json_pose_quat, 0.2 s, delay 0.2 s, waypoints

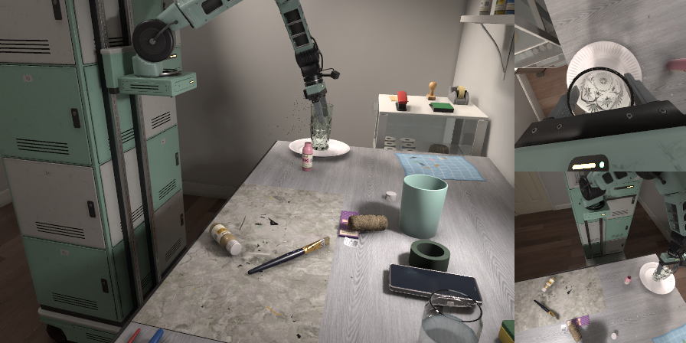R 702 201 138, 32 -3 -95, -8 -100 0, 84. Camera 854 -1225 472, -26 90 -36, 96 27 0
{"arm": {"position": [0.702, 0.201, 0.138], "rotation": [0.008, 0.986, -0.038, 0.163], "gripper": 0.084}}

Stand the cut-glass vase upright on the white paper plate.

{"arm": {"position": [0.701, 0.202, 0.128], "gripper": 0.074}}
